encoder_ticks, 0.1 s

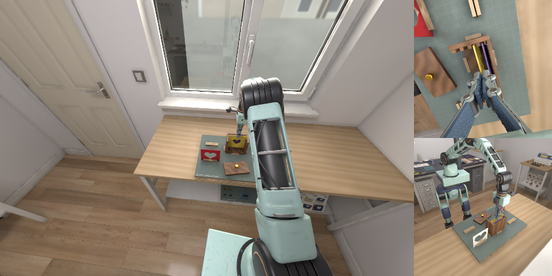R joints -17 55 -18 68 16 60 83, 652 77 159, 0 -1 -100, 100 9 0, 1. Torso joints 429. Base. Camera 0 151 767, 69 14 -72, 19 -98 0
1856,2671,1847,2817,2233,2731,2991,1,429,0,0,2048

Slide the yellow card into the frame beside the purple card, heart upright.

1856,2673,1847,2818,2234,2727,2991,0,429,0,0,2048
